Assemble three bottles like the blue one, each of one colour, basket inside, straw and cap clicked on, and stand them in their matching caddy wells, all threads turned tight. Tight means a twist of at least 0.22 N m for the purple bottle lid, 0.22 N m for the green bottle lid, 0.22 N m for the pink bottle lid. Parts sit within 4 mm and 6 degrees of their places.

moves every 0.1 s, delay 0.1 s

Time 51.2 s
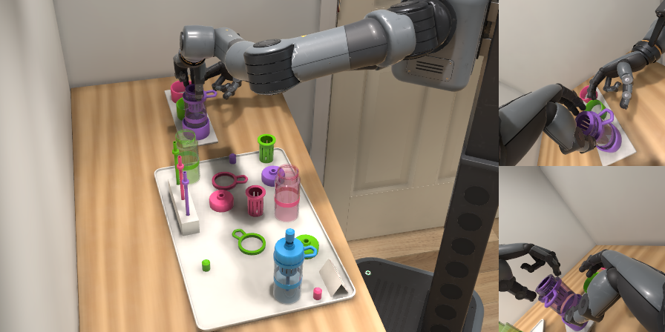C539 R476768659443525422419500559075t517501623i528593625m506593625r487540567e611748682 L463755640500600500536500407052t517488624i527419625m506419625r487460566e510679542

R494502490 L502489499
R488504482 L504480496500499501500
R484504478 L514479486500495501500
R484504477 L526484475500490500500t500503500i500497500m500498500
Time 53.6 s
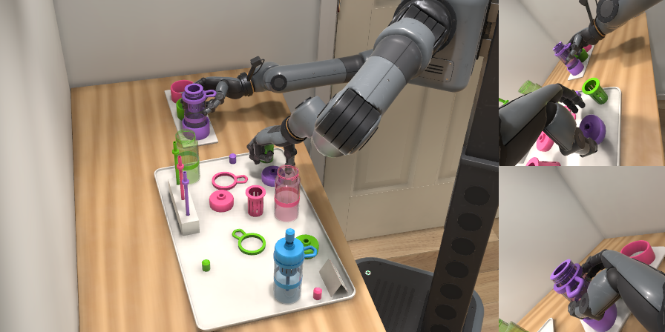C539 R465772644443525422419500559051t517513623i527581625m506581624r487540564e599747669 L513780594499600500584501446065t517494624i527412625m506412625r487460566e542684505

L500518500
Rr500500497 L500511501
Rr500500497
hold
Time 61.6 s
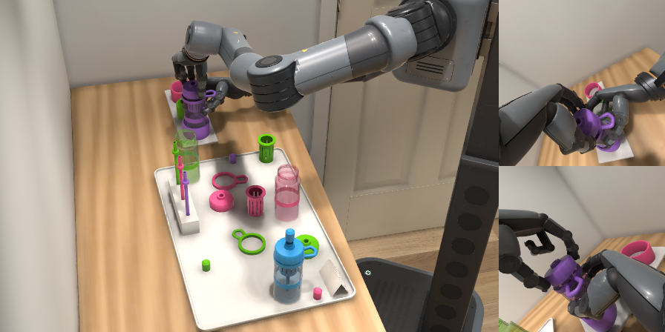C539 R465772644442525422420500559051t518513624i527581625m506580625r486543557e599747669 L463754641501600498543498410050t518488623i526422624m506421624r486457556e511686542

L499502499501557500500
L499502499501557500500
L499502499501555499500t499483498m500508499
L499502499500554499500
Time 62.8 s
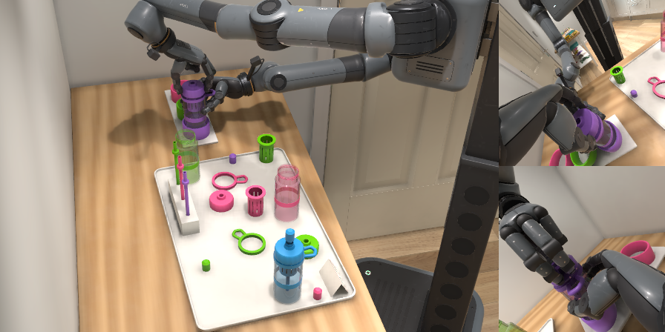C539 R465772644443525422420500559050t518514624i527581625m506580625r486543557e599747669 L462754640501600499405501470050t517487623i526421624m506420624r486457556e512687598

hold
hold
hold
hold
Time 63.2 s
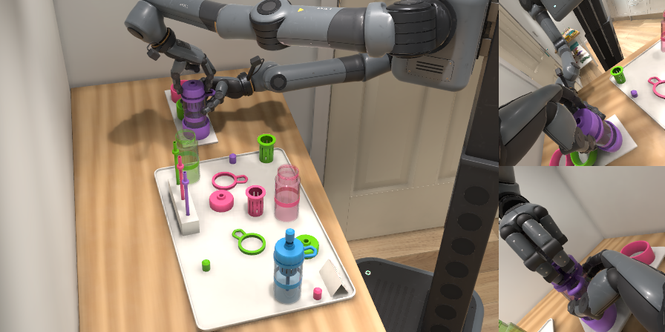C539 R465771644443525422420500559050t518514624i527581625m506580625r486543557e599747669 L462754641501600499405501470050t517487623i526421624m506420624r486457556e512687598

L500501499500499500500t499489499i500506500m500507499e496501491
L500501499500497501500t500497500i500502500m500502500e491502477
L500502499500487501500t500501500i500499500m500499500e486503458
L500502498500477501500t500502500i500499500m500499500
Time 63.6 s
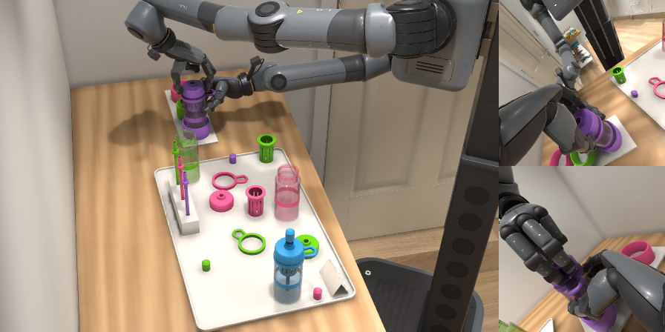C539 R465771644443525422420500559050t518514624i527581625m506580625r486543557e599747669 L462754640501600499405501468051t517488623i527420625m506419625r486457556e511687594

Rt500529493 L501503497500465501500t500502500i500499500m500499500
L501501499501453501500t500503500i500498500m500498500e495501426
L502500500501446501500t500504500i500496500m500497500
L502499500501445500500i500496500m500497500e506489437
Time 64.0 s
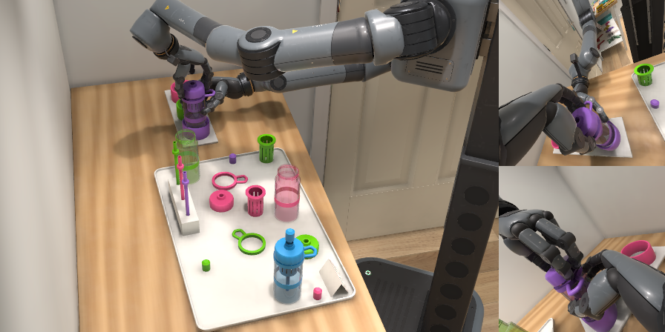C539 R465772644443525422419500559050t518514624i527581625m506580625r486543557e599747670 L462755640499600498432498427056t517490623i527418625m506417625r486457556e506689567

L501499501501450500500e506480454
L501499502501459500500i500499500e504470471
L501500502501464500500r500501503e503469482
L500500501501467501500t500499500r500501505
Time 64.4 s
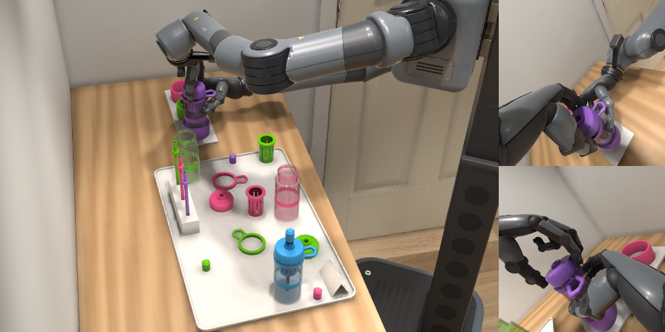C539 R465772644443525422419500559050t516514623i527581625m506580625r486543557e599747670 L463755640500600498497498400062t517493623i527414625m506414625r486457556e508681548

L501500500501468501500r500501505
L502500501501469500500r500501506
L501500501501469500500r500501505
L500501501500464500500r500501504
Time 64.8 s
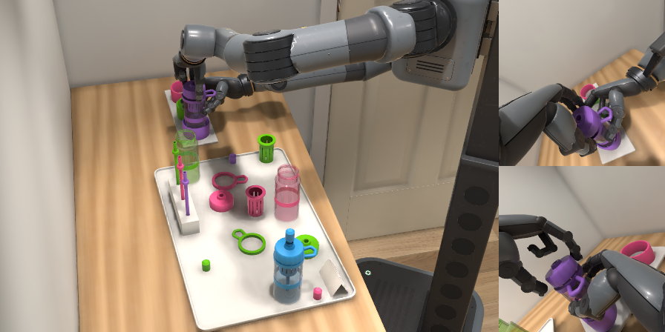C539 R465771644443525422419500559050t516514623i527581625m506580625r486543557e599746670 L463755640500600499544499410062t517492623i527414625m506414625r487459562e509675543

L499500501500456501500e500519503
L499499502501450501500r500500501
Rt503529494 L498499502501446501500r500500501
L498500501500444501500e493517534
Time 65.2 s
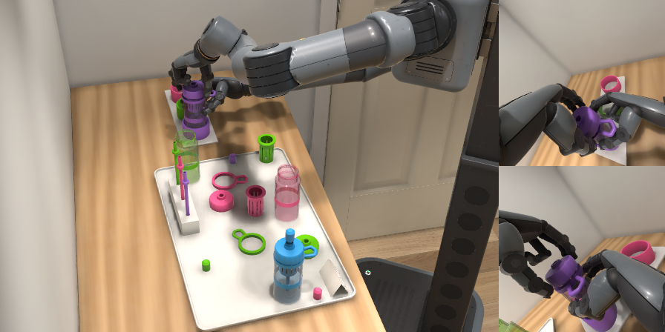C539 R465772644443525422419500559050t516514623i527581625m506580625r486543557e599747669 L463755640500600499588499452062t517492623i527414625m506414625r487460566e509683544

L498500501499444500500
L498499501499444500500
L500500500499443500500e499516551
L501500500498451500500t500499500i500504500m500504500
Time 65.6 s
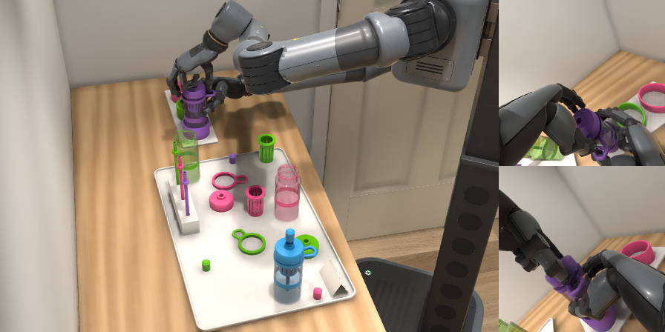C539 R465772644443525422419500559050t517513623i527581625m506580625r486543557e599747669 L462755640500600501595500532062t517492623i527414625m506414625r487460567e507691561

L501499500498473500500i500505500m500505500
L501500500499490500500m500505500
L500500499i500505500m500505500
L500500500500503499500i500505500m500505500
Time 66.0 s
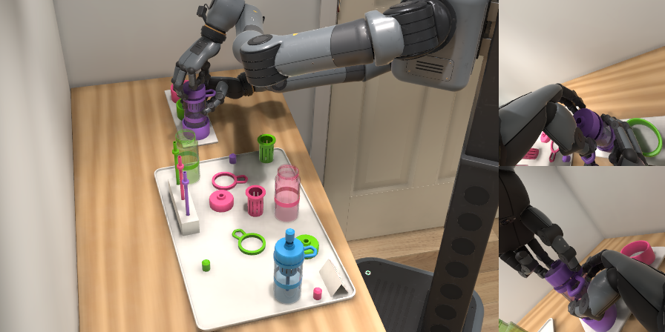C539 R465772644443525422419500559050t517513623i527581625m506580625r486543557e599747669 L462755640499600500570501571057t516492623i527418625m506418625r487460567e508694573

L500500501500516499500i500505500m500505500
L500500501500529500500i500500499m500505500e497490475
L501500500500541500500t500494500i500502500m500502500
L501500500500548500500t501487500i500504500m500503499r500500497
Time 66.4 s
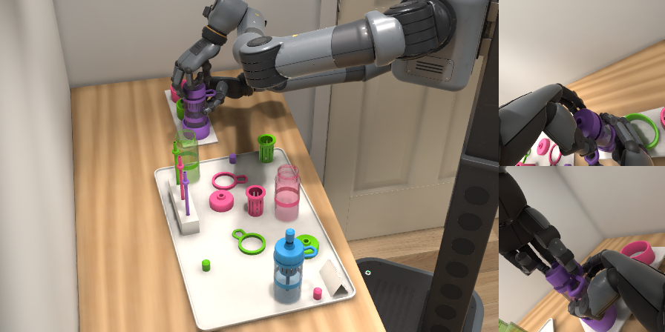C539 R465771644443525422419500559050t517513623i527581625m506580625r486543557e599747670 L462755640500600499584501554054t517492623i526422625m506423625r487460567e507692567

L501501500500551499500t501481499i499508500m500506498e503485458
L501501500501551499500t500483499r500500497
L501501500501551499500t500483498i499510499m500509498r500500497e507484464
L502501499501551500500r500500497
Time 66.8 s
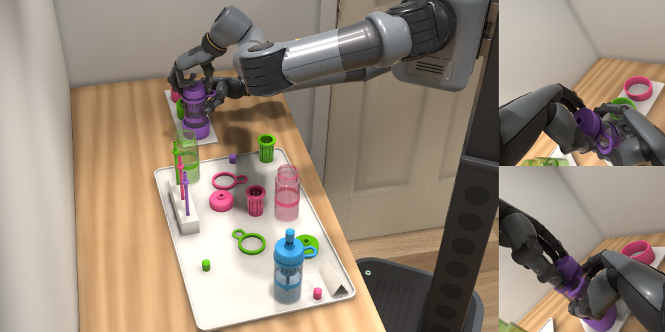C539 R465772644443525422419500559050t517513623i527581625m506580625r486543557e599747670 L462755641500600499599500484051t517489624i526421625m506422625r487460564e508686551

L501501499501551499500r500500497
L501501499500548499500i499511498r500500497e499470496
L500501499500539499500
L500501499500532499500t501485498r500499497
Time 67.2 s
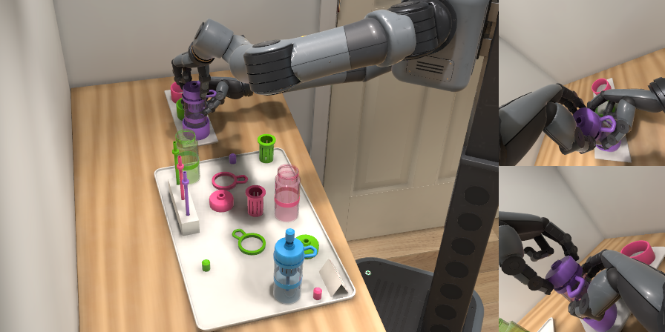C539 R465772643443525422419500559050t517513623i527580625m506580625r486543557e599746669 L463755640500600499562499421050t516488624i526421625m506422625r487460560e509677543

L499500499500529499500
L499500499500529500500e498508506
L500500499500530500500r500499499e499530503
L500500499500532499500e500535506
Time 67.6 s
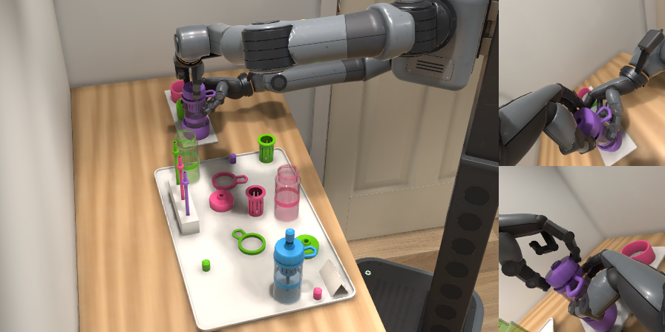C539 R465772644443525422419500559050t517513623i527580625m506580625r486543557e599746669 L462755640499600499521500402050t517489623i526421625m506422625r487459557e508672547

L500500498500537498500
L500501499499544498500
L501501500499550499500
Rt503530494 L500500499499551499500
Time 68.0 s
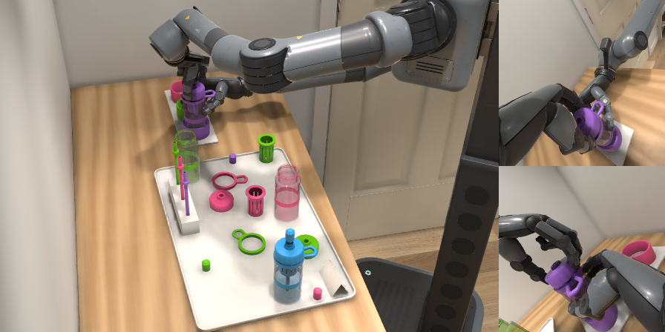C539 R465771643443525422420500559050t517513623i527580625m506580625r486543557e599746669 L463755640499600500466500406050t517489623i526421624m506422625r487458557e507685554

L500500498499548499500
L500501498499544499500e504497568
L500501499499538499500t500488499i499508499m500507498r500499500
L500500499499522500500t500496500i500502500m500502500r500499500
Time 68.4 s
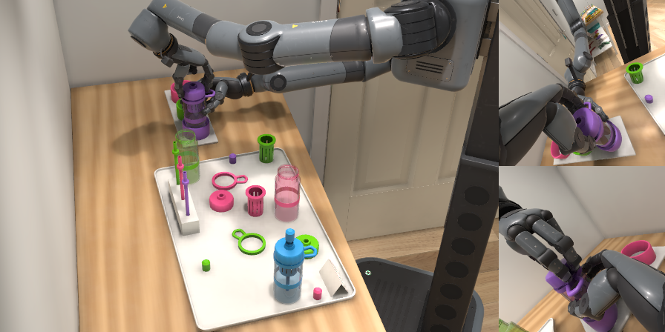C539 R465772643443525422420500559051t517513624i527580625m506580625r486543557e599747669 L463755640500600501413500451050t516489623i526421624m506422625r487458557e507687580

L501500499499504500500t500501500i500499500m500499500r500501500
L500500498499486500500t501501500i500498500m500499500r500501500
L499500498499472500500t501502500i500498500m500498500
L500500499500458500500t501502500i500498500m500499500e491496437
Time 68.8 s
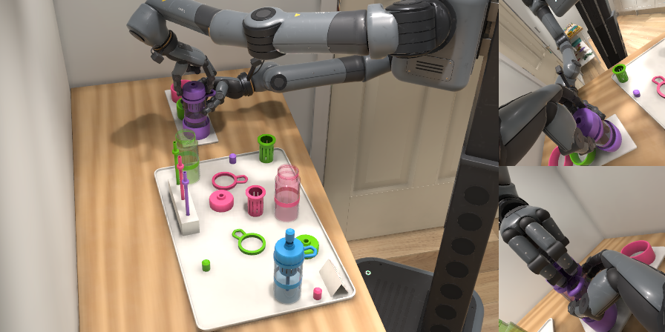C539 R465772644443525422420500559050t517513624i527580625m506580625r486543557e599747669 L463755640500600500408500461054t516490623i527420625m506420625r487458557e508687585

L500500501500448501500t500504500i500495500m500496500r500500501
L501500501500444500500t500502500m500496499r500501505
L502499501501445500500i500496500m500496499e505482445
L502499501502453500500t500499500i500499500m500499499r500501506e505472462
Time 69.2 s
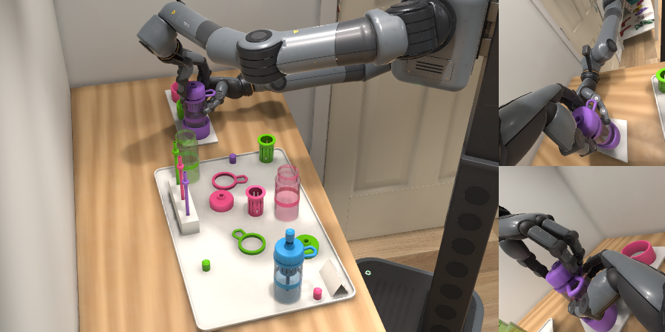C539 R465772644443525422419500559050t517513624i527580625m506580625r486543557e599747670 L462756640499600498454498411062t516493623i527415625m506415625r487459558e506685559

L502499501502462500500r500501505
L502500502501467500500i500501500m500501500r500500504
L502500502501469500500r500500503
L501499501501471500500e502480496
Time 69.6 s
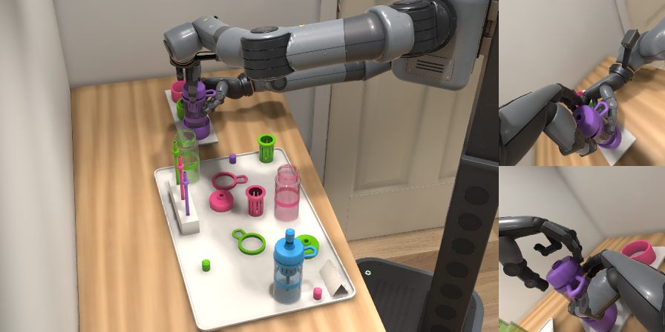C539 R465772644443525422419500559050t517513624i527580625m506580625r486543557e599746670 L462756640500600498513498401062t516492623i527414625m506414624r487460565e508674547

L502500501501473500500
L501500501501474500500
L501500501501471500500
L499500501500462500500
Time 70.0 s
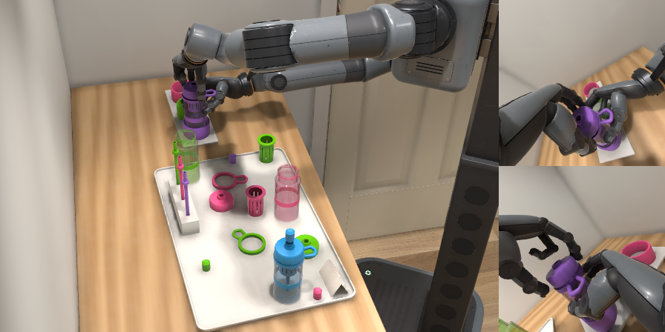C539 R465772644443525422419500559050t517513624i527580625m506580625r486543557e599747669 L463756640500600499551499414061t517492623i527414625m506414624r487460567e509671545

L499499501500453500500e497520509
L498499502500447501500
L498499502500445501500e493517530
L499500501500444501500
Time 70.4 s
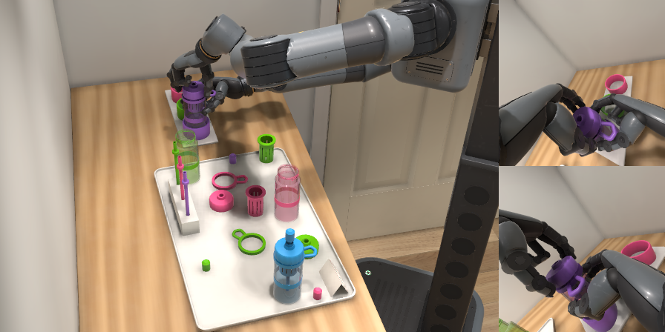C539 R465772644443525422419500559050t517513624i527580625m506580625r486543557e599747669 L462755640501600499593499463061t516492623i527414625m506414624r487460567e508679548

L499500500499443501500e494514546
L500501500499443500500
L500499501499446500500i500503500m500502500
L501500500499464500500i499505500m500505500
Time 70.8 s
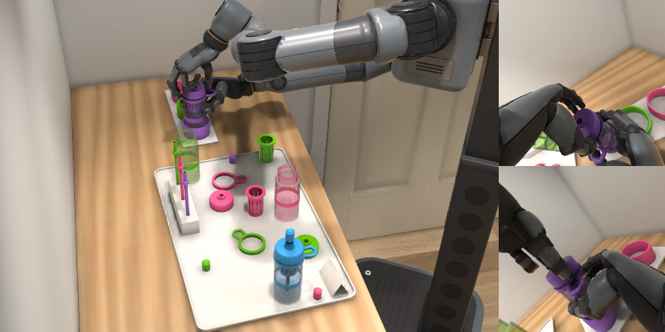C539 R465772644443525422419500559050t518513624i527580625m506580625r486543557e599747669 L462755640500600501589500545062t516493623i527414625m506414624r487460567e506686565

L501500500499485500500i500505500
L500500499499496499500i500505500m500505500
L500500500500498499500i500505500m500505500
L500500501500499500500i500505500e500497501
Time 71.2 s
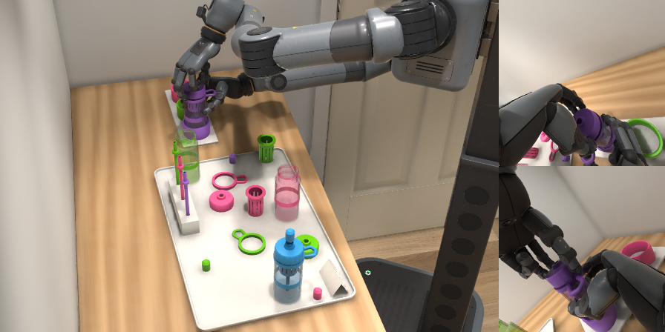C539 R465772644443525422419500559050t518513624i527580625m506580625r486543557e599747669 L462755640500600500570500571057t516493623i527420625m506419624r487460567e507690573

Li500505500m500504500e499495502
Lt501496500i500501500m500501500
Lt501489500i500503500m500502500r500500498
L500501499500502500500t501483499i500505499m500505499r500500497
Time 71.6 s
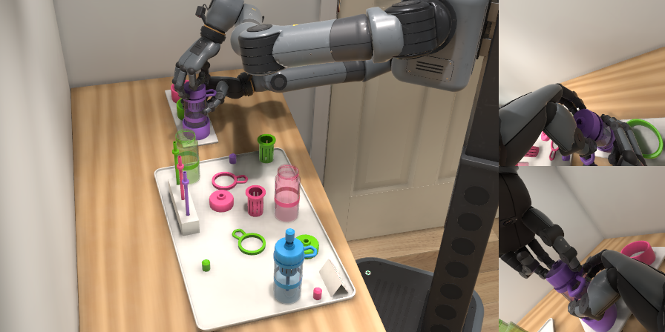C539 R465771644443525422419500559050t517513624i527580625m506580625r486543557e599747670 L462755640500600500569501572054t516493623i526423625m506423624r487460567e506688574

L500501500500512500500t501482499i499507499m500507499
L500501500500526500500t501483498i499510498m500509498r500500497
L500500500500540500500i499510499r500500497
L500501500500549499500e500486460
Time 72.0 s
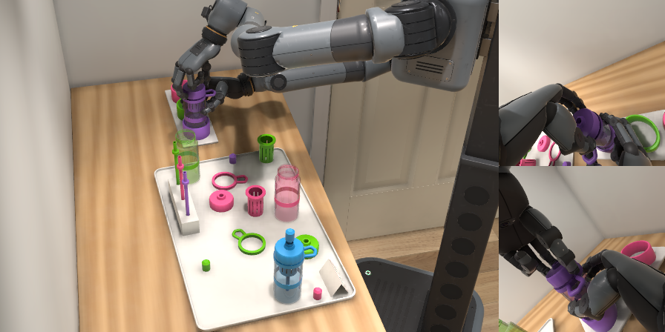C539 R465772644443525422419500559050t518513624i527580625m506580625r486543557e599747669 L462755641500600499582501558051t516490623i526422625m506422624r487460564e506687569

L500501500500554499500r500500497
L501500500501555500500e506485457
L502501500501555500500
L502501500501555499500t501483499r500499497
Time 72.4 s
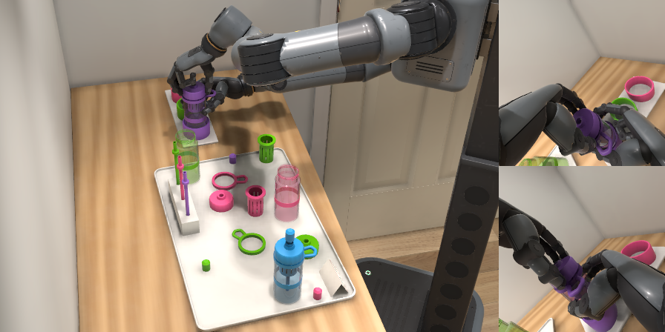C539 R465772644443525422419500559050t517513624i527580625m506580625r486543557e599747669 L462756641500600499599500485051t516490623i526423625m506423624r487460560e507681552

L501501500501549499500e504479484
L501501500501542499500
L500501500500537499500e498472508
L500501500500531500500r500499499
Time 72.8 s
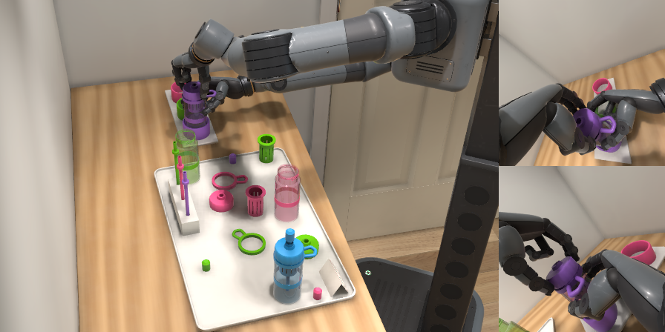C539 R465772644443525422419500559050t517513624i527580625m506580625r486543557e599747669 L462756641500600499564500423051t516490623i526423625m506423624r487459557e509673545

L499500499500524500500
L499500499500521500500
L500500499500521500500
L500500499500522500500
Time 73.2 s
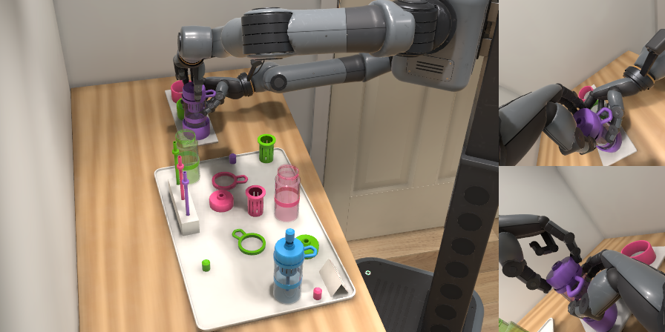C539 R465772644442525422420500559050t517513624i527580625m506580625r486543557e599747669 L462756641500600500529500404051t517490624i526422625m506423624r486458556e508666550

L500500500500522499500
L500500500500522499500
L500501499500522500500
L500501499500522500500
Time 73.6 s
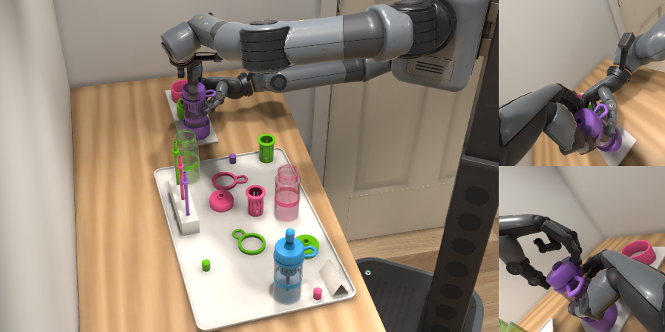C539 R465772644442525422420500559050t517513624i527580625m506580625r486543557e599747669 L463756641500600500498500400051t517490624i526422625m506423624r486458556e507674551

L500500499500521500500
L500500499500521500500e497509517
L500501499500521500500
L500501500500521500500
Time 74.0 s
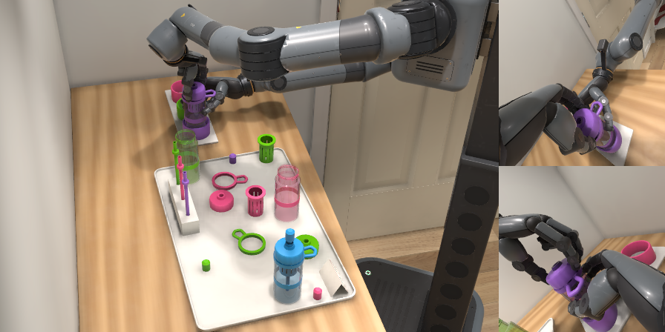C539 R465772644442525422420500559050t517513624i527580625m506580625r486543557e599747669 L463756641500600500466500406051t517490624i526422625m506422624r486458556e506680556

L500501499499521500500
L499500499499522500500
L499500499500522500500
L500501500500521500500
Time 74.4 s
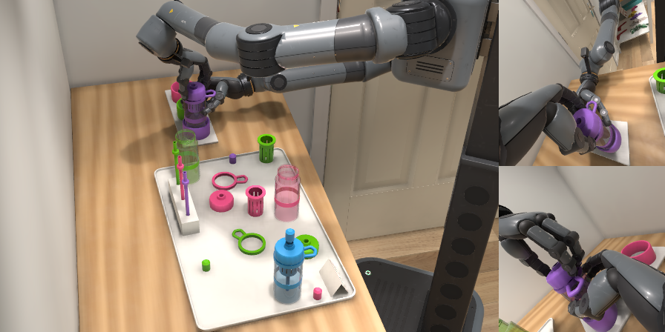C539 R465772644442525422420500559050t517513624i527580625m506580625r486543557e599747669 L463756640500600500438500422051t516490624i526422625m506422624r486458556e505683566

L500501499500521500500t499483498r500499500
L500501499500521500500
L500501499500521500500
L500501500499522501500
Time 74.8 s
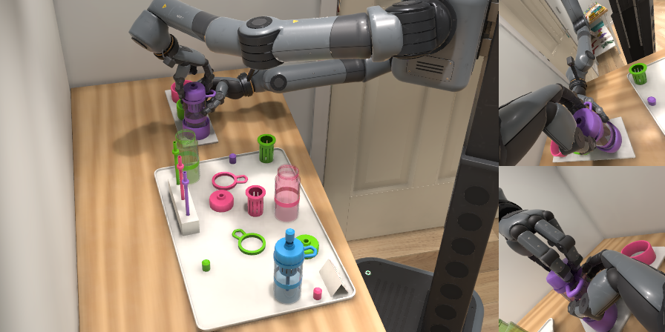C539 R465772644442525422420500560051t517513624i527580625m506580624r486543557e599747669 L463756640501600500417501444051t517490624i526422625m506422624r486457556e506686577

R500500500500500500500 L500500500500493500500
hold
Rt502531493i499486498m499488498
hold
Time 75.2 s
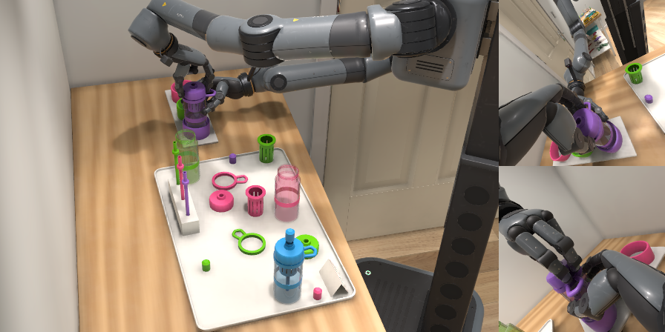C539 R465772644442525423420500560050t518513624i527580625m506579624r486543557e599747668 L463756640501600500416501446051t515489623i526422625m506422625r486457556e506686578

hold
L500500502500506500500
L500500500500512500500
L500500499500514500500
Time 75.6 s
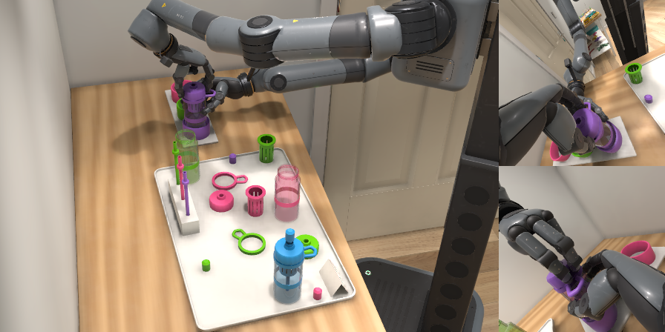C539 R465772644442526423420500560050t518513624i527580625m506580625r486543557e599747668 L463756640501600501414501448051t515489623i526422625m506422625r486457556e507687579

L500500500500514500500
L500500500500510500500
hold
Lt495483498
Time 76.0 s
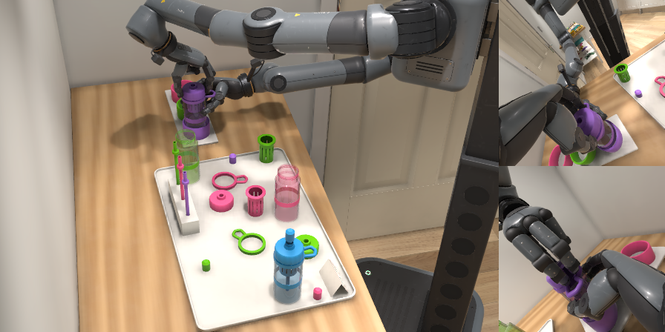C539 R465772644441526423420499561051t518513624i527580625m506580625r486543557e599747667 L463756641501600501407501464050t519490624i526422625m506424624r486457556e509687589

hold
Lt496488499i500508499m500505499
Lt499496500i500503500m500502500
Rt501531493m499487497 Lt500501500i500499500m500499500
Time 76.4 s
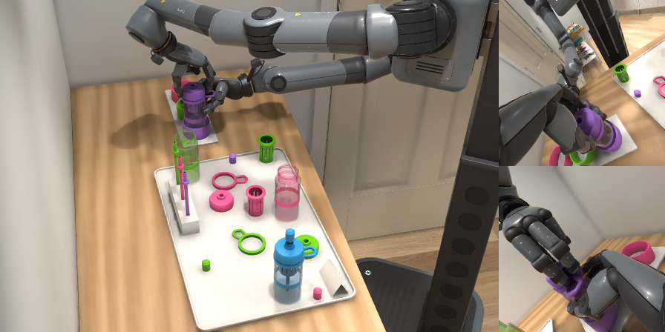C539 R465772643441526423421499561051t518513624i527580625m506580625r486543557e599747667 L463756640501600501407501464050t519490624i526422625m506423624r486457556e509687589

Lt500501500i500499500m500499500
Lt500502500i500498500m500498500
Lt500503500i500498500m500498500
Lt500505500i501494500m500494500r500501502
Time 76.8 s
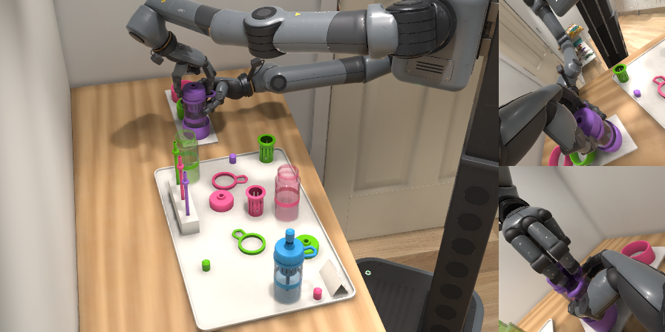C539 R465772644442526423420499560050t517513624i527580625m506580625r486543557e599747668 L463756640501600501406501465054t519491624i527420625m506421625r486457556e509687589

Lt499502500m500493500r500501505
Lt498499500m500493500r500501505
Li500499500m500498500r500501505
L500498501r500501505
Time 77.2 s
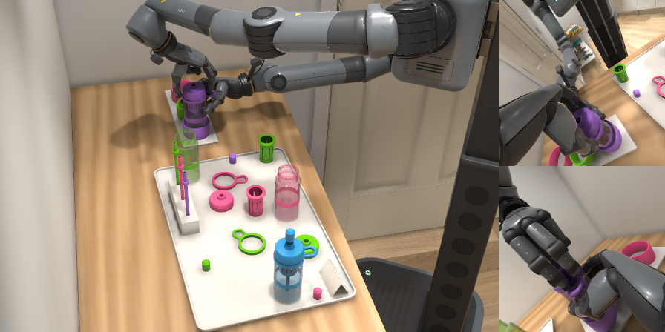C539 R465772644442526423420500560050t517513624i527580625m506580625r486543557e599747668 L463756640501600501406501465064t519494624i527414625m506414625r487458560e509687589

L501490500t499499500r500501504
L501480499r500501504e494487486
L500471496500499500500r500501502
L500466490500498500500t500497500i500501500m500503500
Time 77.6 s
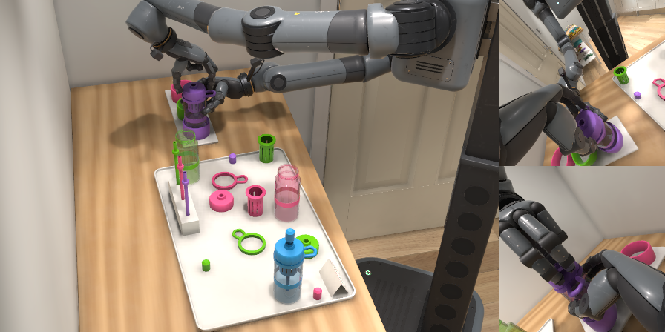C539 R465772644442526423420500560050t517513624i527580625m506580625r486543557e599747669 L463752640501600501406501465062t517492624i527414625m506414625r487459565e508684586

L500468475500496500500t500492500i499507500m500508500
L500472460500494500500t500488500i499510500m500512500
L500481448500493500500t500489500i499510500m500512500e500486441
L500489443500493500500t500490500i499512500m500513500e505486443
